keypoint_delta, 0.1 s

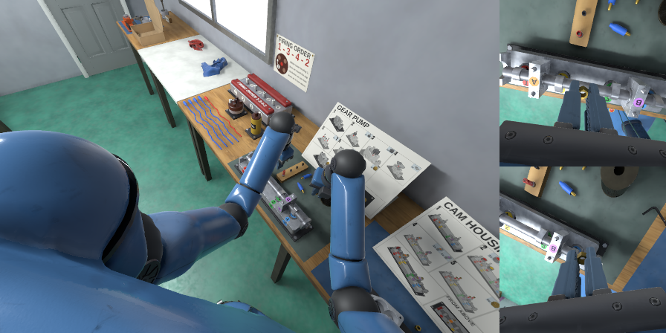R 229 632 397, -4 97 26, 92 14 -36, 12. L 109 659 542, 5 99 13, 55 8 -83, 12. Base. Camera 846, 0 78 63, 100 0 0

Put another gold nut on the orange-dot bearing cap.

R471515535508507474486503485 L478503542485499509494501485 B500500500
